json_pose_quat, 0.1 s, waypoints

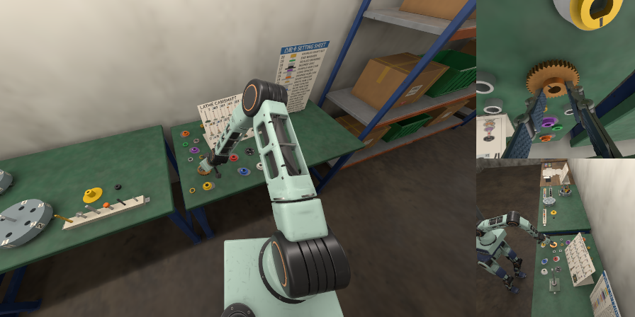R 559 301 37, 41 41 -82, -70 71 0, 35. Base. Camera -4 131 803, 62 -4 -78, -6 -100 0
{"arm": {"position": [0.559, 0.301, 0.037], "rotation": [0.279, -0.362, 0.882, 0.115], "gripper": 0.035}, "base": [0.000, 0.000, 0.000]}

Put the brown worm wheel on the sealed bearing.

{"arm": {"position": [0.559, 0.301, 0.057], "gripper": 0.026}}
